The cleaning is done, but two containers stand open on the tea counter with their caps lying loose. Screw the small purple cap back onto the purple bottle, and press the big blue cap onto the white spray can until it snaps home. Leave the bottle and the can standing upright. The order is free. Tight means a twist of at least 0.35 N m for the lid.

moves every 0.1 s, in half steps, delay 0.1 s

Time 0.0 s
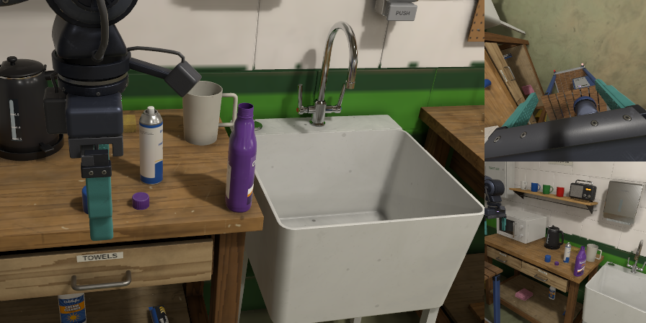C530 R469589374500600500522500402110e353517329

hold
R496506514500498500500
R491518534500492500497
R482534566500486500500
R475550593500480500497
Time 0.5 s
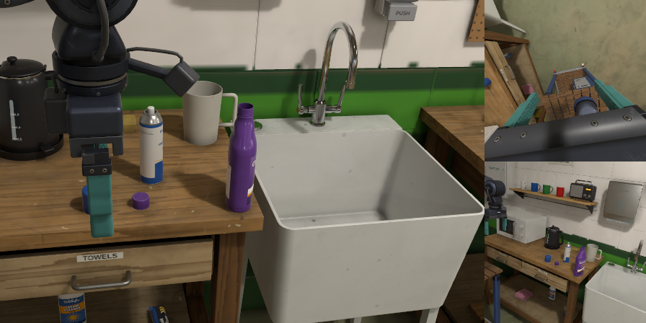C530 R468589376500600500523500403107e353517329

R469562613500476500500
R467566623500474500500
R464568627500474500500
R466568627500474500495
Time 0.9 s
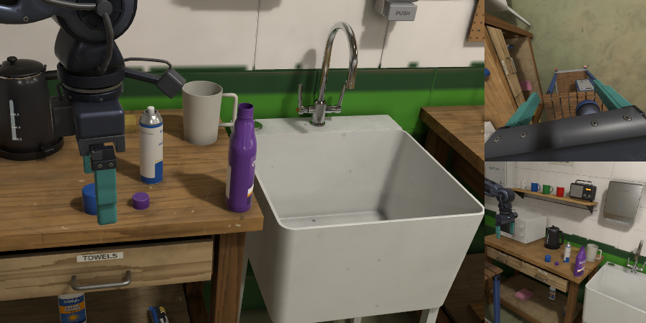C530 R463600395500600500536500407104e358516331

R466568627500474500500
R464566627502472500500
R464568629502472500500
R464568629502472500496
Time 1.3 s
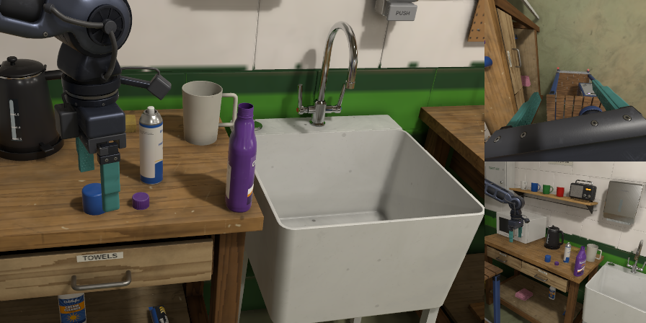C530 R458611416500600499550499414099e367516336

R464568627502474500500
R464568627502474500497
R464568627502474500500
R466568627500472500500
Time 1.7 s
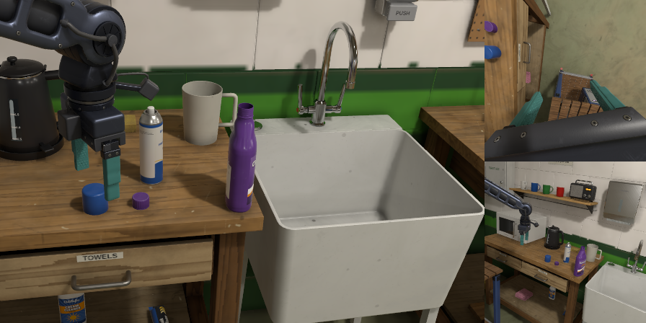C530 R452622437500600500563500422092e379517344

R466568627500472500500
R466568627500472500496
R464568629502474500500
R464568627502474500497
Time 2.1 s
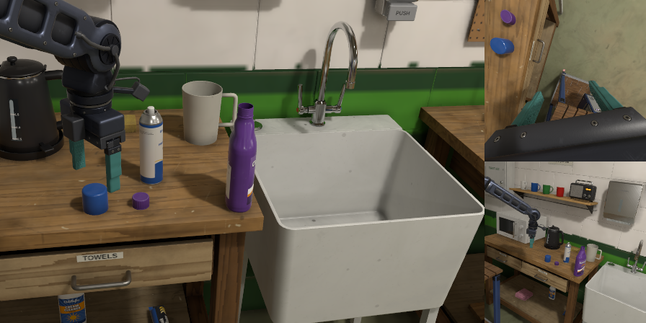C530 R447634458500600499574499433088e392521356

R464568629502474500500
R464568627502474500500
R464568627502472500500
R464568627502472500496
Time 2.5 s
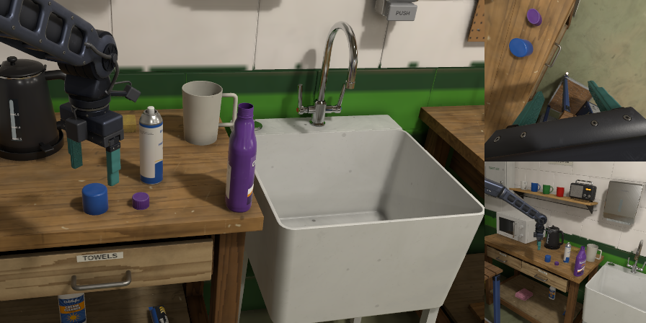C530 R441645479500600499583500445085e404528372

R466568627502472500500
R466568627500474500500
R467566621500474500500
R469560613500476500497
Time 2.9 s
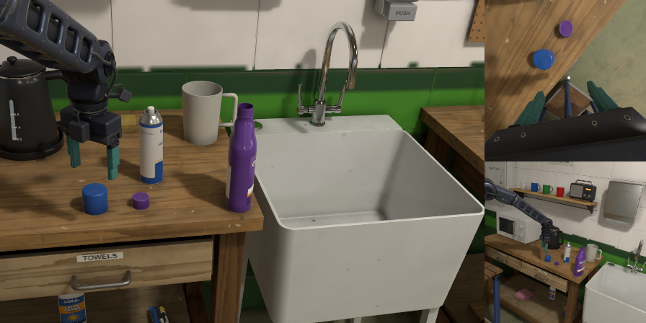C530 R435656500500600499591500459081e412538389

R475550593502480500500
R482538572502486500500
R487524546
R493512524502496500500
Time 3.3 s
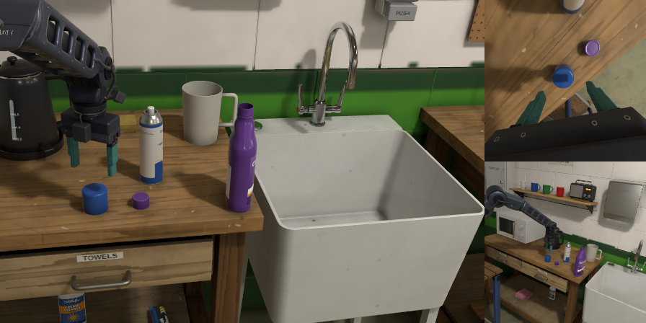C530 R431664515500600499595500469078e416548403

hold
hold
hold
R500504498
R500524496
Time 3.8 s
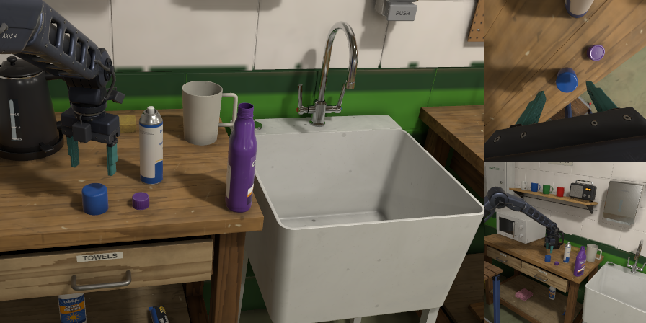C530 R431665517500600500595500470078e417550406

R500550492
R500574490
R498584490
R498574494
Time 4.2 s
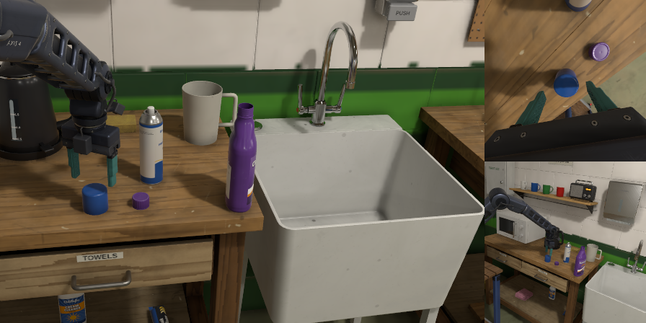C530 R431674516500600500595501470078e418552407

R498556498
R500532498
hold
hold
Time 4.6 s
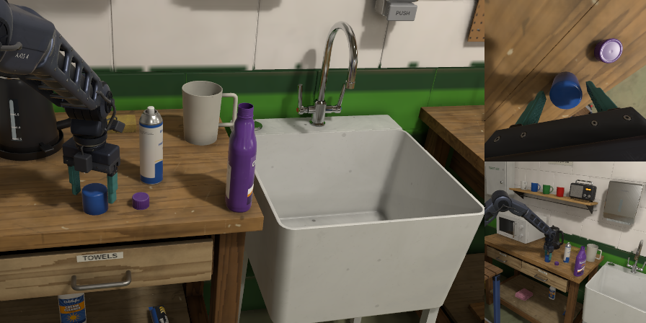C530 R431682515500600500595501470078e419555410

R500500500500500498471
hold
hold
R500500500
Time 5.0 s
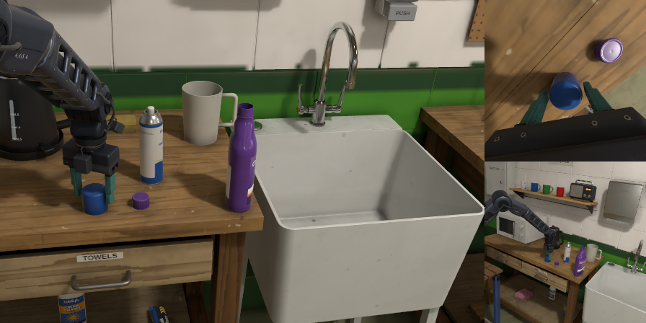C530 R431683515500600500595500470058e419555411

hold
hold
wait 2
R500476500
R500448500
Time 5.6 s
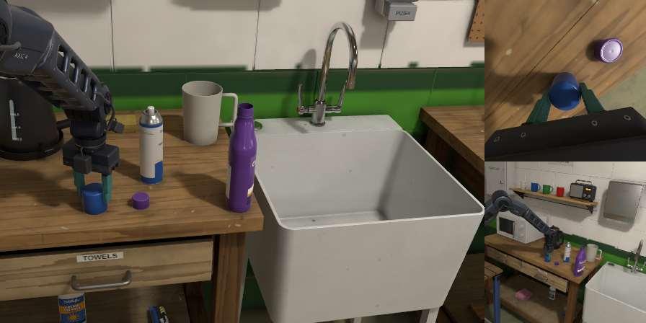C530 R431683515500600500595500470053e419555411

R500410500
R500384500
R500366500
R500358502
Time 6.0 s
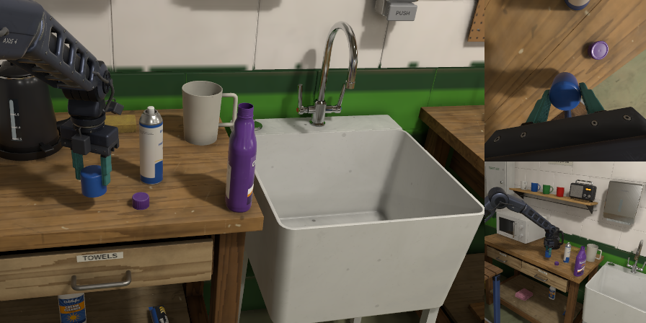C530 R431669515500600501595500470053e417551407

R504358506498498502500
R510360512498494502500e493478472
R523368529498488500500e504494488
R537378547500482500500
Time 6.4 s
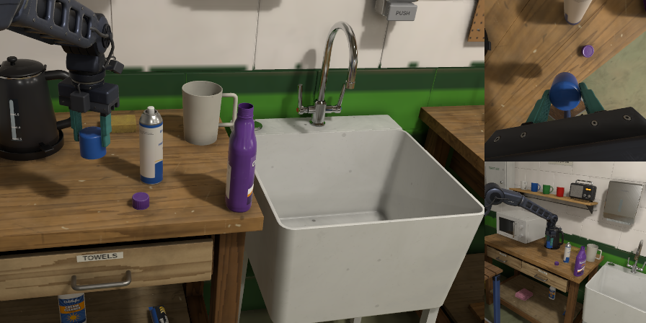C530 R432645516500600500596500472053e413545400

R554400570500476500500
R570422586500470500500
R579452600500464500500
R585474606500462500500
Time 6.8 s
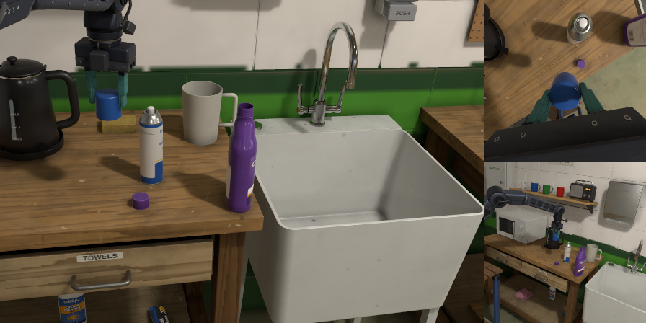C530 R440629528500600500599500485053e417549404

R581492604500462500500
R573500596500466498500
R560504576500472498500
R542504555500480498500
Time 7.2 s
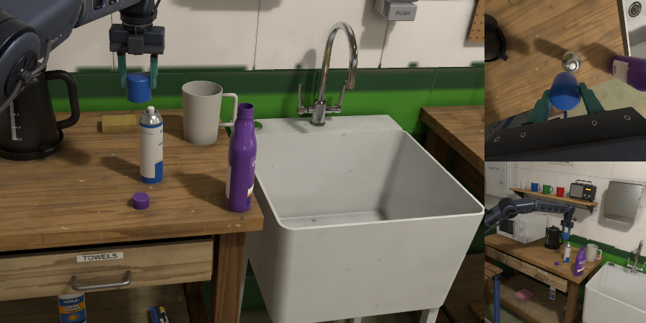C530 R453626544499600500600501506053e423566420

R527504531
R512502516
R504502504500498500500
hold
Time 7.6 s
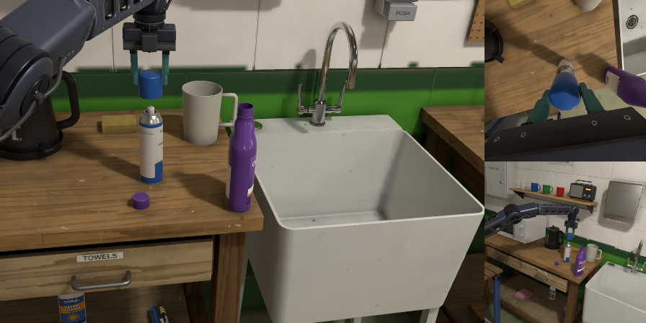C530 R458627549500600500599500513053e424577429

R500500500
hold
R500510500
R500528498
R500546498
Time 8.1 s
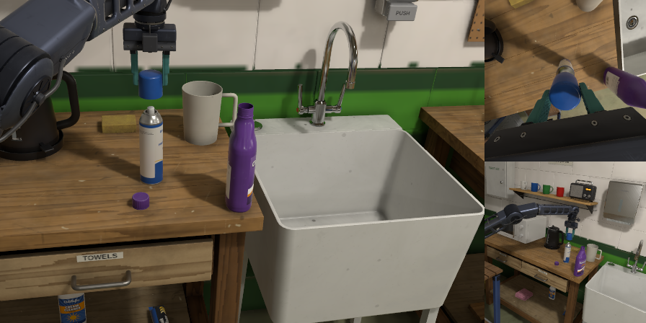C530 R458627549500600500599500513053e424577429

R500558498
R498560500
R498554500
R500544500
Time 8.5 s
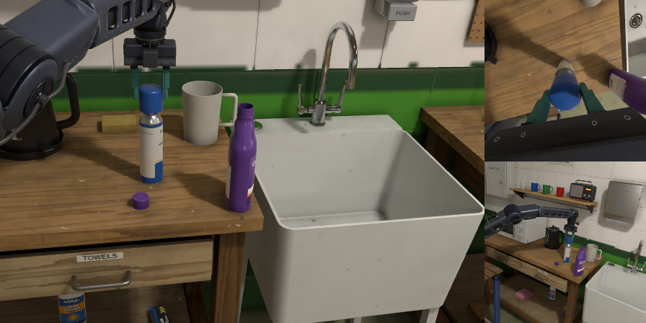C530 R458636549500600499599500513054e425577428

R500534500
R500528500
R500524500
R500520500
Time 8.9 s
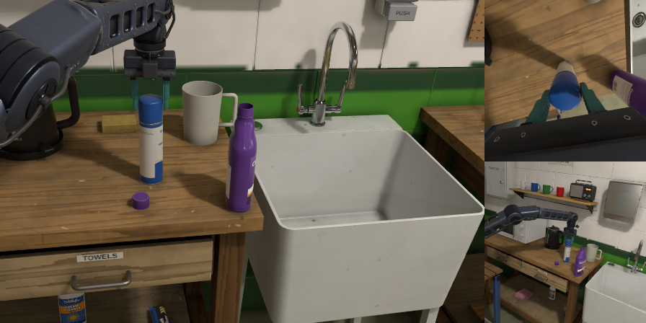C530 R458642549500600500599500513055e426578428

R500524500500500500500
hold
R500524500500500500504
hold
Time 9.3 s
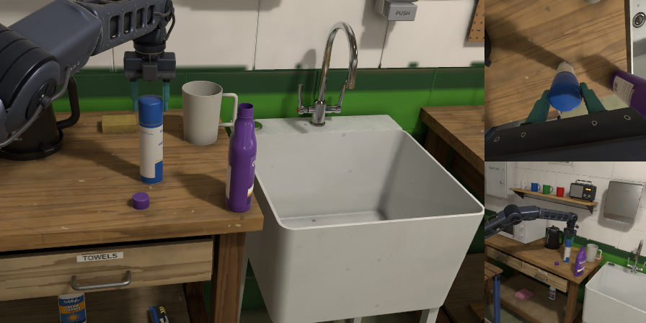C530 R458643549500600500599500513055e427577428

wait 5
R500510500
R500502500498498500523
R500500500
hold
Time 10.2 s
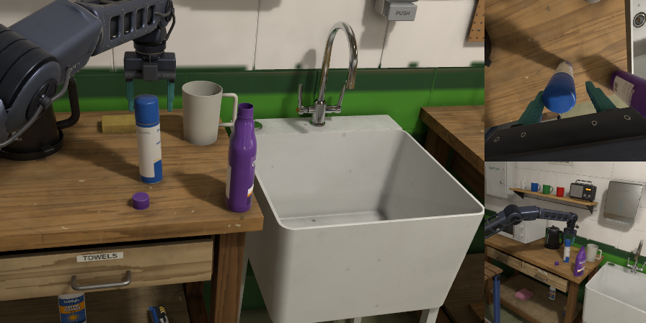C530 R458643549500600500599500513079e427577428

hold
hold
hold
hold
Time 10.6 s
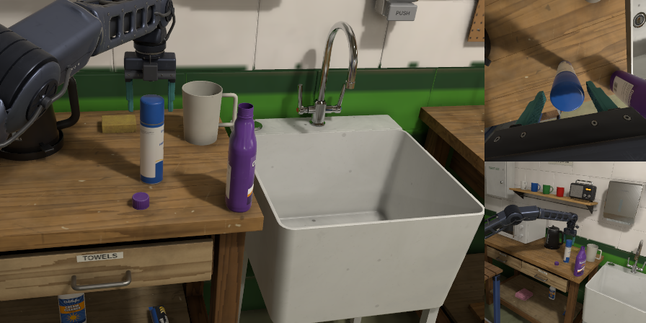C530 R458643549500600500599500513078e426578428

hold
hold
hold
hold
R500476500504496500500
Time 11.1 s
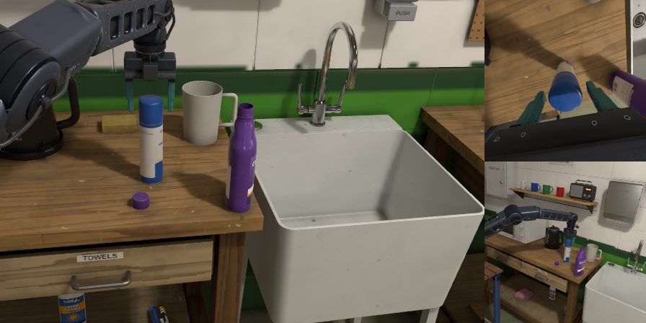C530 R458643549500600500599500513078e426578428

R500450500506492500500
R506416496510484502500
R518398493512476502496
R548404483514472504500
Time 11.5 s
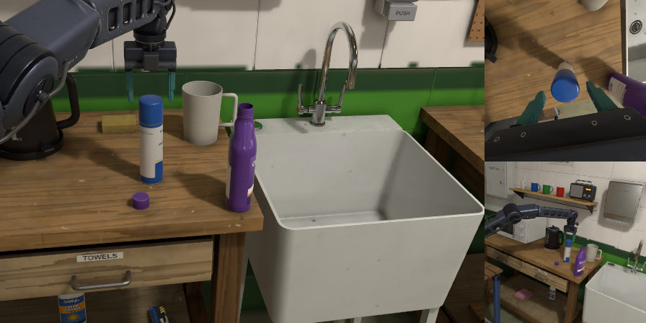C530 R458634549500600503598500519078e426575426

R579426474514470504492
R605456463514470504500
R619476457512472504489
R623490455512472504500
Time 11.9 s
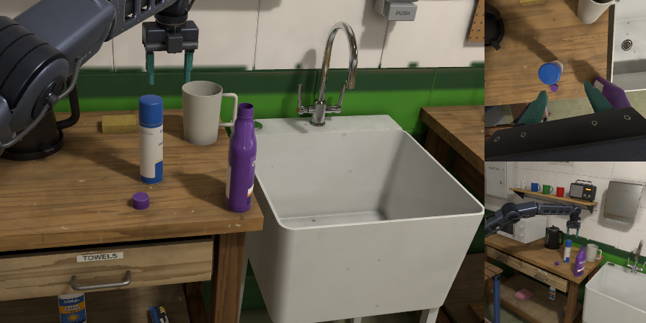C530 R468623546496599510594500533070e431573421

R625496455512474506496e573532468
R625496455512474506500
R625498455512474506500
R615496457510476506500
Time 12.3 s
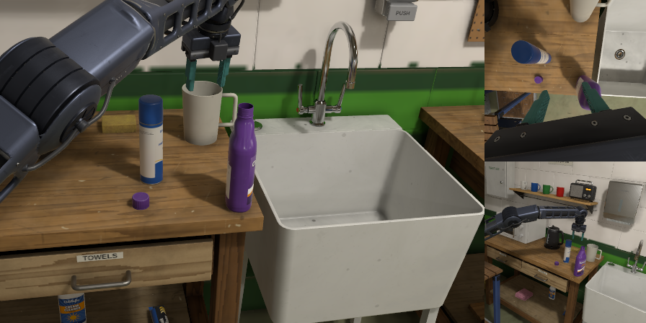C530 R491622537491598516587500549063e443577415

R605498461510478506497
R583498470508484504500
R561498478506488504500
R534500489
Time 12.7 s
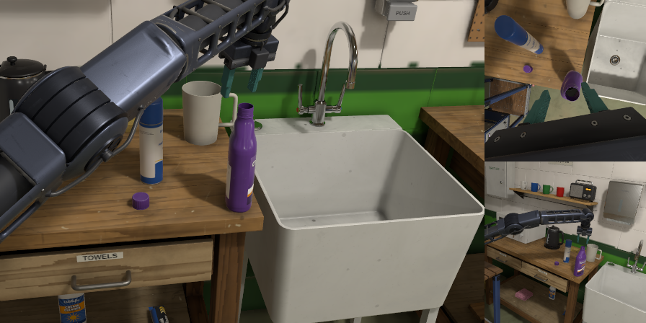C530 R508621531485597520581500559060e451586414

hold
hold
hold
hold
R498514500
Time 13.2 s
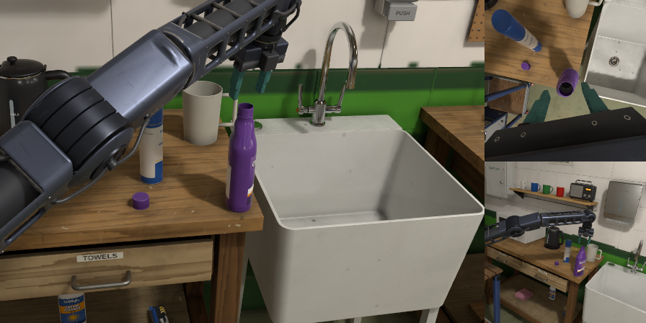C530 R511621530484596521579500561060e453589416

R498532500
R498548500
R498554500
R498548500
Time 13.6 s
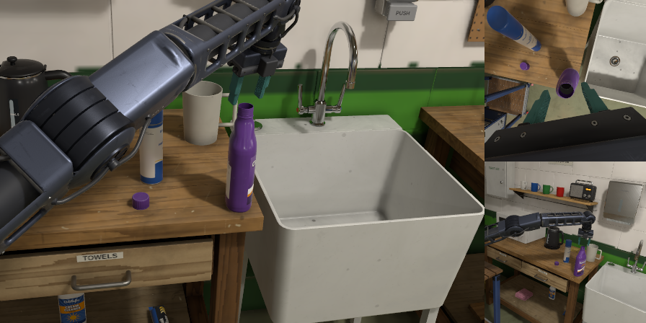C530 R511625530484597521579500561060e454588414

R498536500
R500520500
hold
hold
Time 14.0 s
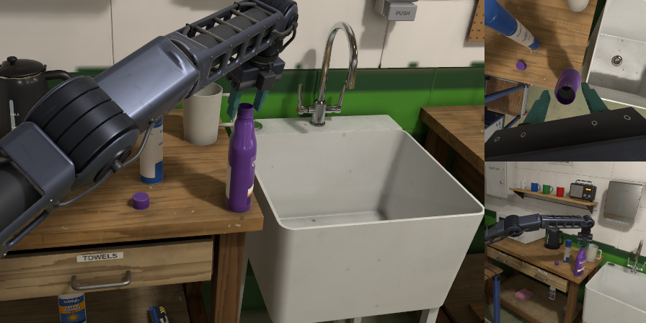C530 R511632530484597521579500561060e455588411

R500500500500500500460
R500500500500500500460
R500500500500500500460
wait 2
R500500500500500500460
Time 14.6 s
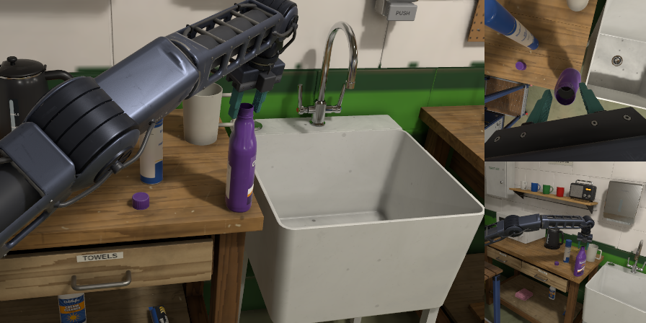C530 R511632530484597521579500561042e455588411

R500500500500500500490
R500500500500500500490
R500500500500500500490
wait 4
R500490500
R496480500
R484474500
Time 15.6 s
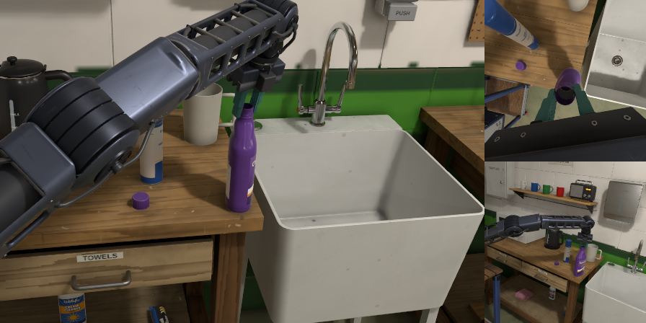C530 R511632530484597521579500561034e455588412

R470468501
R454478503
R448484503
R456500501
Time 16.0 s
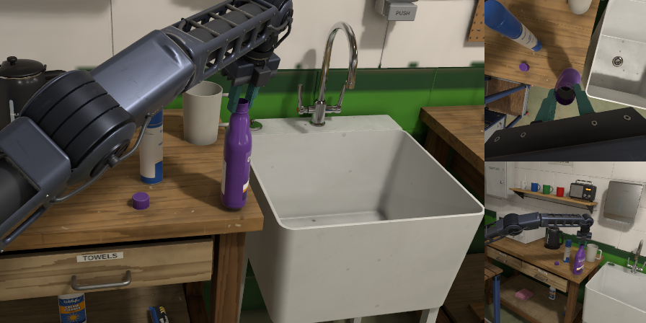C530 R507630531484597521579500561034e454585410

R472512499
R486518500
R494516498
R498506498
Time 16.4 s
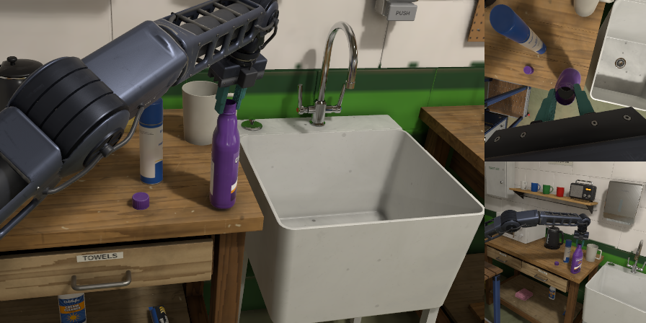C530 R501632531484597521580500561034e453580408

hold
hold
hold
R500494500500500500500
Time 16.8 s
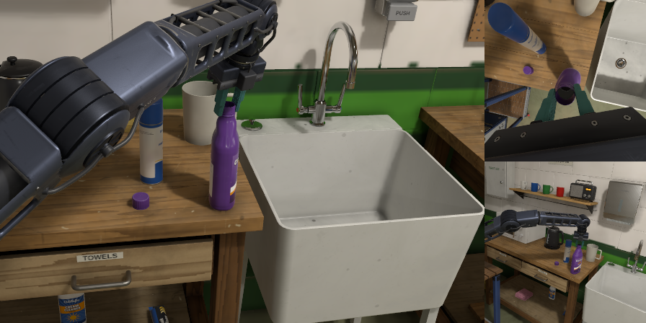C530 R501632531484596521580500561034e453580407

hold
hold
hold
hold
